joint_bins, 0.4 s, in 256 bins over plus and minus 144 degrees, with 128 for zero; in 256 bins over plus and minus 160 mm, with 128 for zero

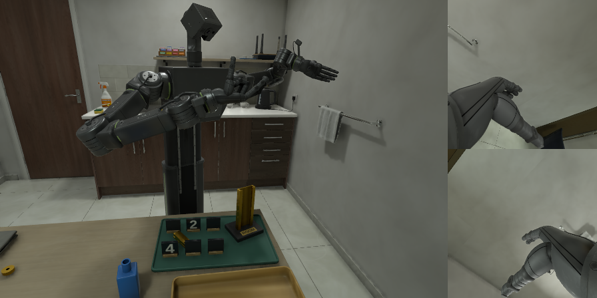R joints 51 47 -46 110 -5 20 -99, 529 -76 581, 15 46 88, 32 82 -48, 81, tips 13 -11 103, 20 89 104, 5 90 105, -8 34 56, -18 32 51. L joints 83 107 -52 144 -130 74 -14, 419 410 582, 97 -18 -14, -14 -95 27, 81, tips 13 10 103, 18 -89 104, 3 -89 105, -11 -90 102, -24 -88 86. Torso joints 845. Base. Camera 1041 -480 598, -79 51 -34, 54 84 2

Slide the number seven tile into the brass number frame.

137 133 111 126 159 111 132 255 128 128 128 128 128 128 128 128 128 128 128 128 128 128 128 128 128 128 128 128 128 128 255 128 128 128 128 128 128 128 128 128 128 128 128 128 128 128 127 128 128 128
